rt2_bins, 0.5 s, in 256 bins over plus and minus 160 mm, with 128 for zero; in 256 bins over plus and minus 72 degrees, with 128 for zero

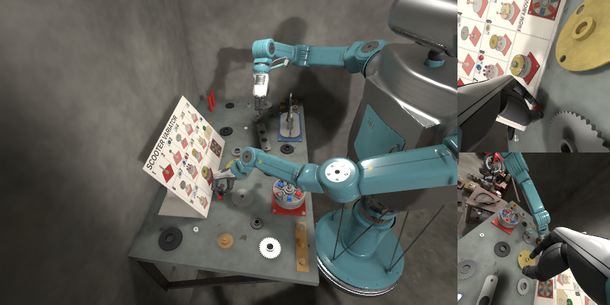R 459 -241 223, 0 0 -100, 42 91 0, 10, tips 15 29 125, 15 65 126, 6 43 74. L 668 -16 17, 26 34 -90, -86 51 -5, 1, tips 15 -36 124, 15 -61 125, 6 -44 70. Base. Camera 602 536 757, 1 -73 -69, -99 9 -12

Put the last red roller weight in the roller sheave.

0 128 128 128 128 128 128 229 128 128 128 128 128 128 128 128 128 123 129 147 128 128 126 255 128 128 128 128 128 128 128 128 126 128 128 128
